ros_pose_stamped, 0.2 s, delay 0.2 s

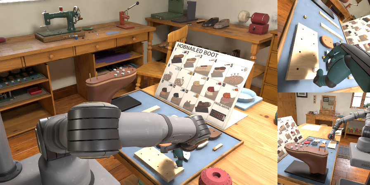R 376 -124 48, 0 0 -100, 57 82 1, 13, tips 14 21 91, 14 58 92, 5 36 63. Base. Camera -140 -553 609, 58 69 -43, 76 -64 -1
pose: {position: {x: 0.3763, y: -0.1242, z: 0.0481}, orientation: {x: 0.300, y: 0.954, z: 0.002, w: 0.001}}
gripper: {position: 0.0134}
thumb: {thumb_x: 0.0143, thumb_y: 0.0211, thumb_z: 0.0909}
index: {index_x: 0.0142, index_y: 0.0577, index_z: 0.0920}
middle: {middle_x: 0.0052, middle_y: 0.0364, middle_z: 0.0625}
base: {forward: 0.0000, left: 0.0000, turn_left: 0.000}

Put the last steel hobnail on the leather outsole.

pose: {position: {x: 0.3752, y: -0.1268, z: 0.0394}, orientation: {x: 0.303, y: 0.953, z: -0.001, w: 0.001}}
gripper: {position: 0.0139}
thumb: {thumb_x: 0.0144, thumb_y: 0.0212, thumb_z: 0.0911}
index: {index_x: 0.0145, index_y: 0.0573, index_z: 0.0920}
middle: {middle_x: 0.0052, middle_y: 0.0364, middle_z: 0.0627}
base: {forward: 0.0001, left: -0.0001, turn_left: 0.000}
